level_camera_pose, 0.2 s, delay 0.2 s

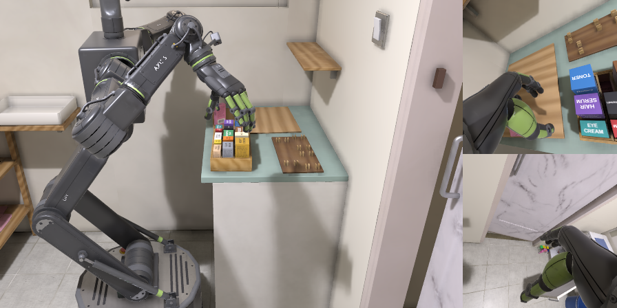R -5 365 904, 0 100 -1, 87 0 -49, 96, tips 15 -12 123, 21 106 124, 4 106 125, -13 107 122, -28 104 102. L -19 575 1574, 0 100 0, -91 0 -42, 61, tips 15 -9 124, 23 -84 126, 6 -85 125, -10 -40 66, -22 -39 60. Base. Camera 708, 0 45 89, 100 0 0
R499591476500600499587500451096t500500500i500500500m500500500r500500500l500500500 L495644644500600500409500458061t500500500i500500500m500500500r500500500l500500500 B500500500

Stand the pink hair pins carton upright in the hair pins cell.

L489645666500600501417500444061
